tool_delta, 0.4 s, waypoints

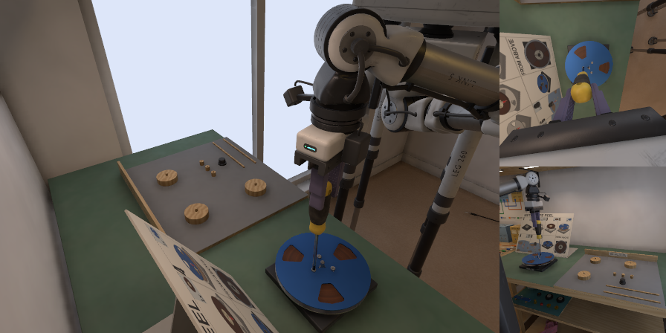R 111 287 358, 1 100 1, 69 -1 73, 31. Camera 520, -1 55 84, 100 1 0

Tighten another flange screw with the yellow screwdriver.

R502500503500500612491
